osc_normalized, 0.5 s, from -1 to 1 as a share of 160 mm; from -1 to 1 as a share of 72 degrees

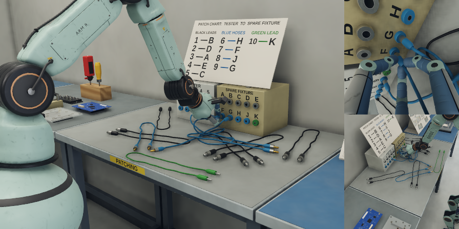R 638 -34 54, 82 9 -57, -58 15 -80, 8, tips 0 -15 147, 10 7 142, -7 5 141. Base. Camera -370 -846 415, 67 69 -26, 71 -70 -4

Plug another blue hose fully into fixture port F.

[-0.024, 0.003, -0.012, 0.000, 0.000, 0.000, 0.94, 0.000, 0.026, -0.011, 0.000, 0.000, 0.000, 0.000, 0.000, 0.000, 0.002, 0.000, 0.000]
